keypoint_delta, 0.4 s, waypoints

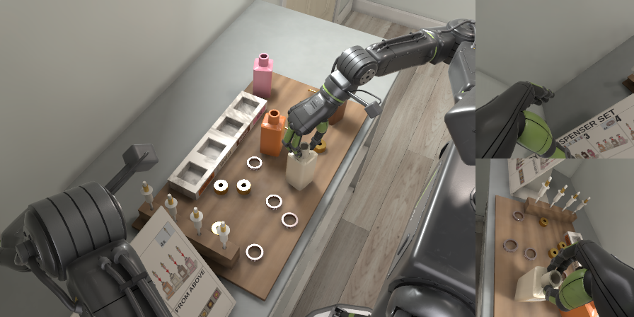R 151 780 656, 0 100 0, -92 0 -38, 21, tips 15 30 124, 24 66 125, 6 66 125, -10 40 63, -21 39 57. L -215 509 244, 0 100 0, 86 0 -51, 96, tips 15 12 123, 21 -106 124, 4 -106 125, -13 -107 122, -28 -104 102. Base. Camera 920, -1 78 63, 100 1 0

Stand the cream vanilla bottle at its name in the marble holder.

R462473505487500489511500512t501514496i499491498m500493497r500500496l500500497 L501500500499499500499499500t500500500 B500500500
